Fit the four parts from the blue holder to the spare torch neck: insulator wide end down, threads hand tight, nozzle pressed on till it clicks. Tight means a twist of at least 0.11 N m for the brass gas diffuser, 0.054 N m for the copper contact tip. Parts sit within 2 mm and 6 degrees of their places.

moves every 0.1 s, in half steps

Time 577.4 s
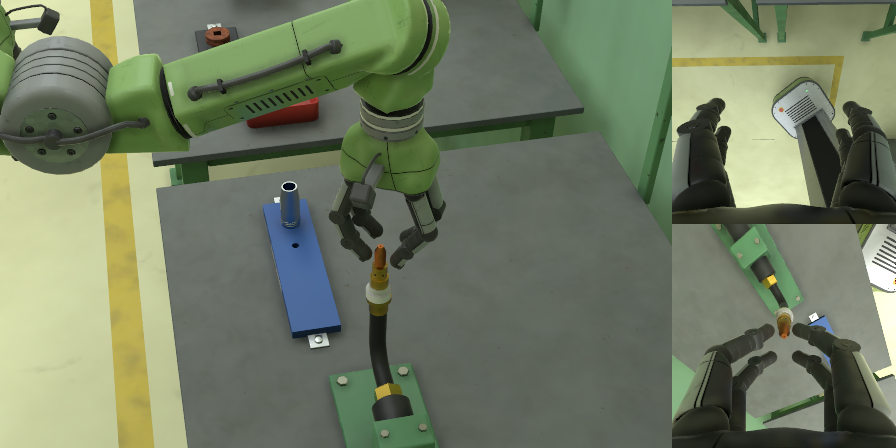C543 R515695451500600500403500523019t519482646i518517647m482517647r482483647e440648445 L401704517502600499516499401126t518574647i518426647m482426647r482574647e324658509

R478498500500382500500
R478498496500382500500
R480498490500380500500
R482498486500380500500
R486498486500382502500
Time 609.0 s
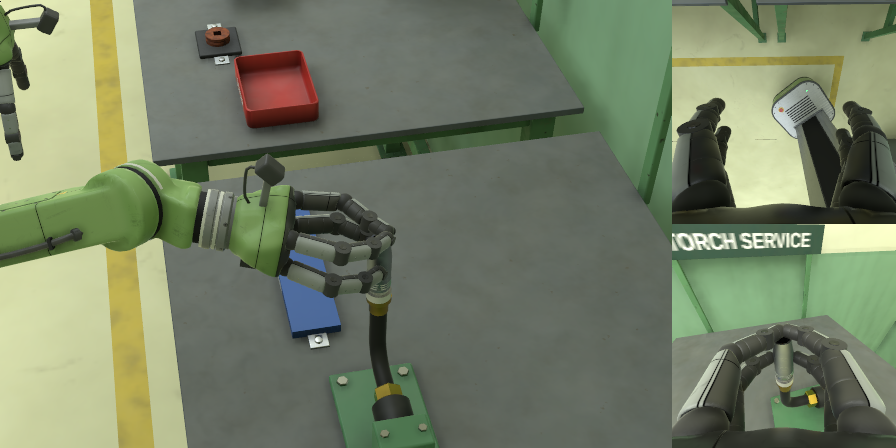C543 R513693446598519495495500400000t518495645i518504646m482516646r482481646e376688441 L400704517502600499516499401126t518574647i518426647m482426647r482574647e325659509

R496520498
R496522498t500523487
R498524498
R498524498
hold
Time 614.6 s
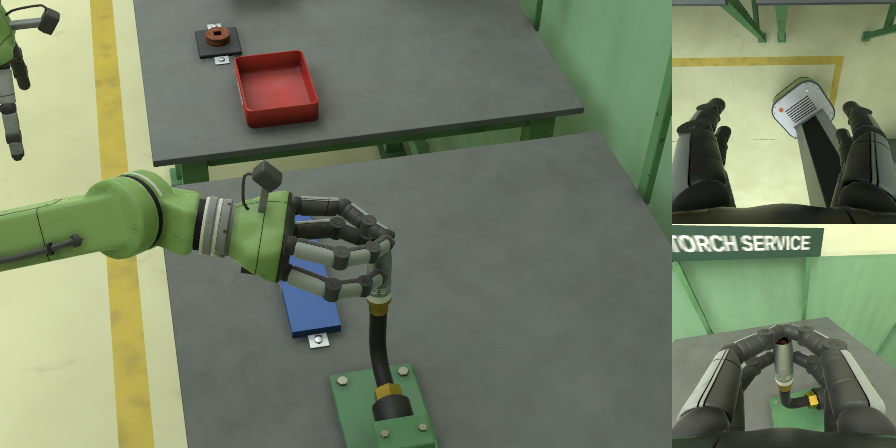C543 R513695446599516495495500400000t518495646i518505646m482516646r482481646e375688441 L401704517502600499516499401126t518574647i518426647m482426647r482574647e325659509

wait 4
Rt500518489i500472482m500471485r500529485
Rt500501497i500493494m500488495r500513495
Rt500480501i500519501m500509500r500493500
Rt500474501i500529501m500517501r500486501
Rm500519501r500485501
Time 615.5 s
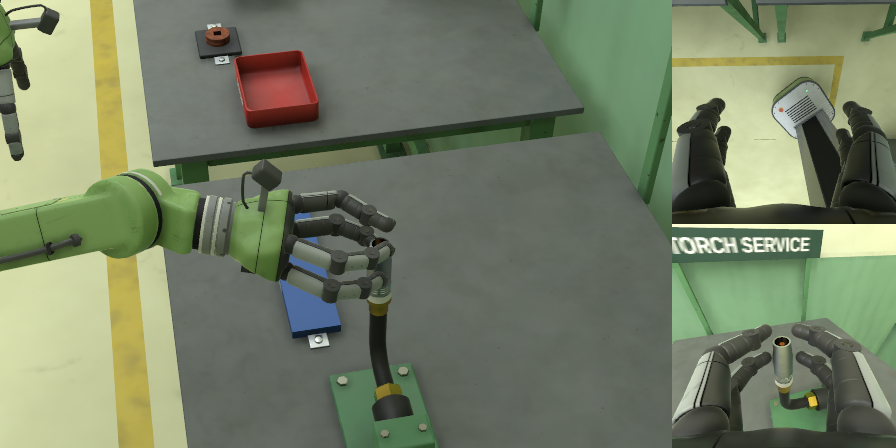C543 R513694446599516495495500400031t518475647i518522646m482526646r482473646e375688440 L401704517502600499516499401126t518574647i518426647m482426647r482574647e324659509

Rt500487501i500517501m500513501
Rt500495500m500504500r500496500
Rt500498500
hold
Rr500501500
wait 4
R492494500
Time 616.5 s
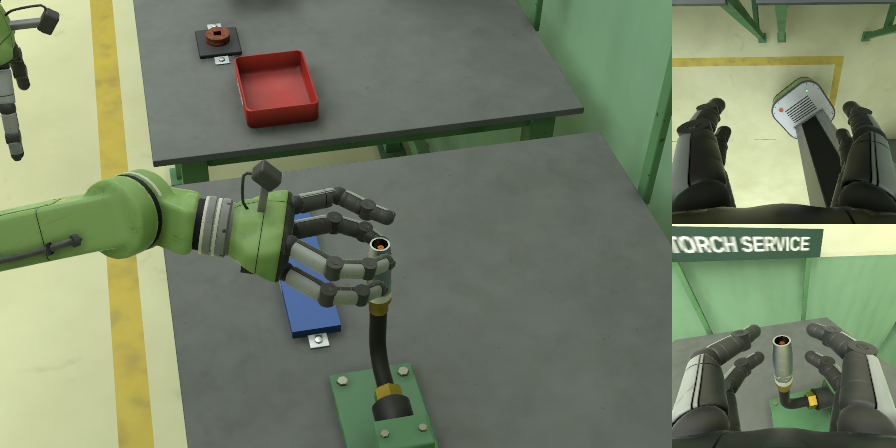C543 R513694446599516495495500400050t518467647i518533647m482533646r482467647e375688440 L401704517502600499516499401126t518574647i518426647m482426647r482574647e324659509

R482490500
R466484502500500502500
R452476502500500504500
R446470502500502512500
R448466502502502522500
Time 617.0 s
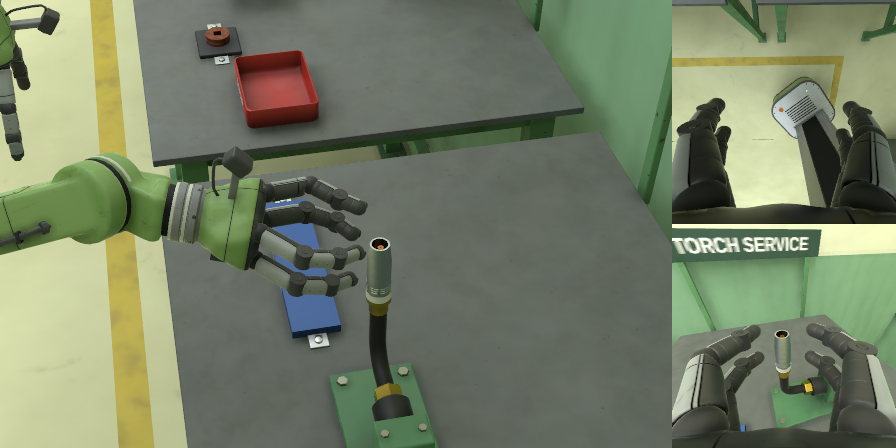C543 R505690446598520494494500400050t518467647i518533647m482533646r482467647e367687440 L401704517502600499516499401126t518574647i518426647m482426647r482574647e324659509

R450466502502500530500
R454468502502498532500
R458470504502498530500e504490500
R464472504502500524500e510494502
R472480502502500518500e510494502
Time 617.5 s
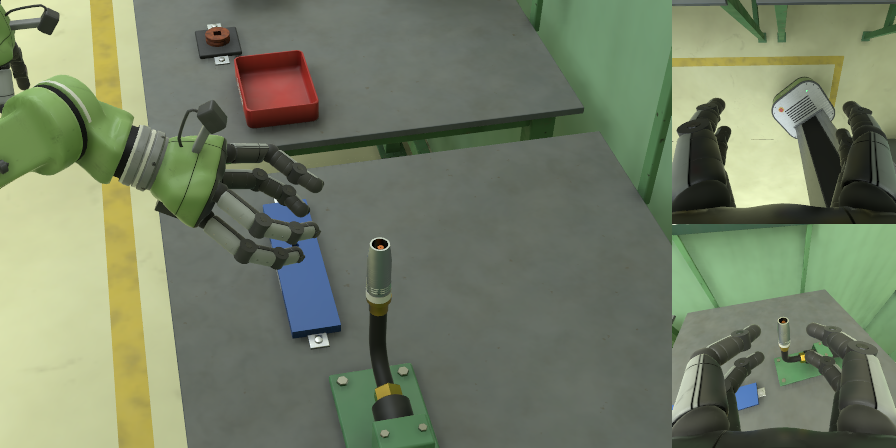C543 R493683447590544496495500400050t518467647i518533647m482533646r482467647e366684439 L401704517502600499516499401126t518574647i518426647m482426647r482574647e325659509

R482486500500500514500e512496502
R488492500
R494496500500500504500
hold
hold
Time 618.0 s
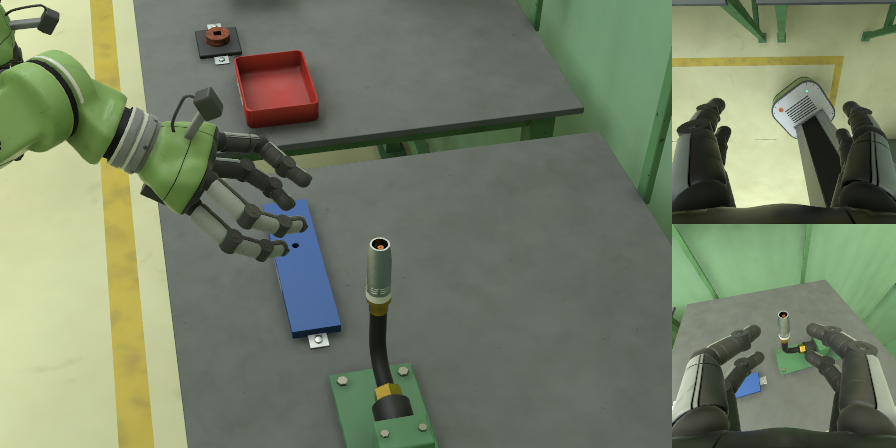C543 R491682447587550496495500400050t518467647i518533647m482533646r482467647e367683439 L401704517502600499516499401126t518574647i518426647m482426647r482574647e324659509

hold
hold
hold
hold
hold
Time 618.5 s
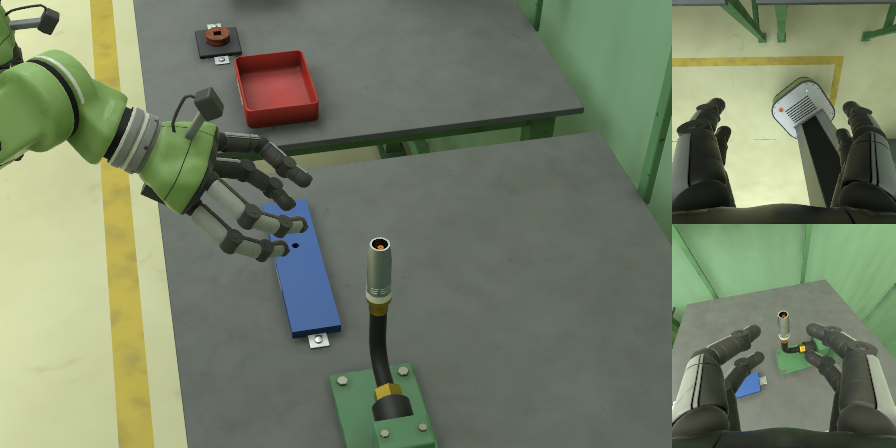C543 R491682447587550496495500400050t518467647i518533647m482533646r482467647e368683439 L401704517502600499516499401126t518574647i518426647m482426647r482574647e324659509

hold
hold
hold
hold
hold
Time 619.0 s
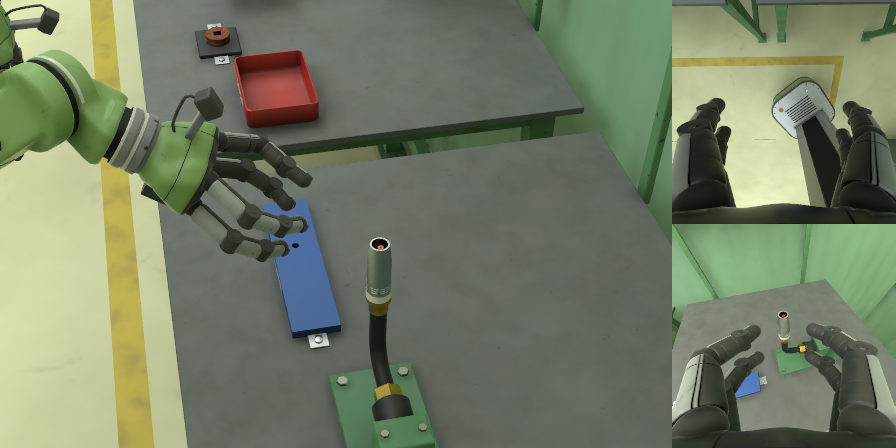C543 R491682447587550496495500400050t518467647i518533647m482533646r482467647e368683439 L401704517502600499516499401126t518574647i518426647m482426647r482574647e324659509

done
